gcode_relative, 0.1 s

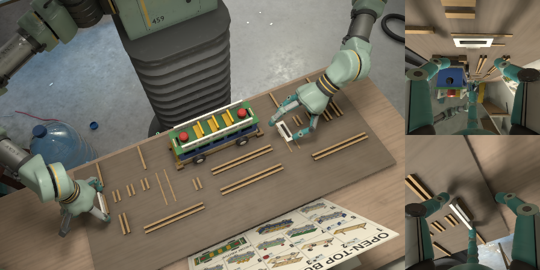R 433 -421 43, 0 0 -100, -87 -50 0, 96, tips 0 -56 147, 48 28 147, -48 28 147. L 441 189 88, 1 -70 -72, 86 38 -35, 92, tips 0 53 147, 47 -27 147, -47 -27 147. Base. Camera 781 -131 914, -44 9 -89, 38 92 -9

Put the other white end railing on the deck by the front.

T1 G91 G1 X0.0 Y0.0 Z0.0 A0.0 B0.0 C0.0 S88.3
T2 G91 G1 X0.0 Y0.0 Z0.0 A0.0 B0.0 C0.0 S91.5
